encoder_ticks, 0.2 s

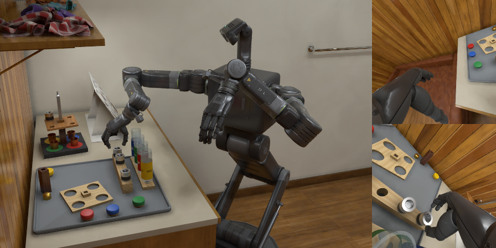R joints 95 65 -94 118 52 -95 85, 455 -363 931, -11 -14 -98, 80 -60 0, 48, tips 15 16 124, 24 79 125, 6 79 125, -10 41 65, -22 40 59. L joints 93 34 -52 105 63 -110 56, 499 149 1135, -1 0 -100, -100 0 1, 96, tips 15 12 123, 21 -106 124, 4 -106 125, -13 -107 122, -28 -104 102. Torso joints 265. Base. Camera 1539 786 1665, -75 -54 -38, -59 81 1
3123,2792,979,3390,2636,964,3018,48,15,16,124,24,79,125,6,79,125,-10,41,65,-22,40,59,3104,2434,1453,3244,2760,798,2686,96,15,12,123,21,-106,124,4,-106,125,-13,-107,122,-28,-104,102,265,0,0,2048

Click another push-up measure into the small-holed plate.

3096,2790,969,3387,2611,985,3035,48,15,14,124,24,79,125,6,79,125,-10,41,65,-21,39,59,3104,2434,1453,3244,2760,798,2685,96,15,12,123,21,-106,124,4,-106,125,-13,-107,122,-28,-104,102,264,0,0,2048
